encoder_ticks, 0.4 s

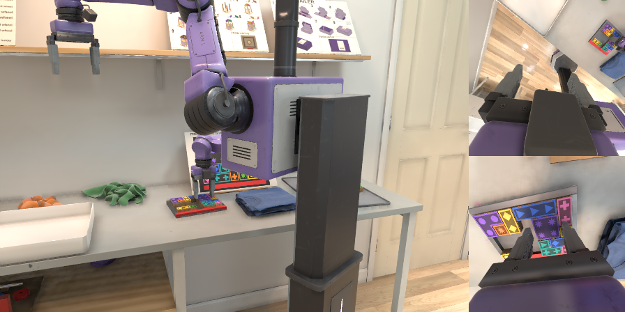R joints 55 24 105 84 26 104 44, 505 -73 45, 0 1 -100, -34 -94 -1, 58. L joints 159 -16 -48 83 63 -114 -6, 443 408 539, 0 0 -100, 0 -100 0, 94. Torso joints 829. Base. Camera -539 753 526, 70 -67 -23, -69 -72 0
2672,2321,3245,3001,2346,3226,2546,58,3856,1871,1498,2996,2769,753,1982,94,829,0,0,2048

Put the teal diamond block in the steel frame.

2664,2469,3275,3180,2351,3288,2550,58,3857,1869,1498,2999,2769,755,1981,94,830,0,0,2048
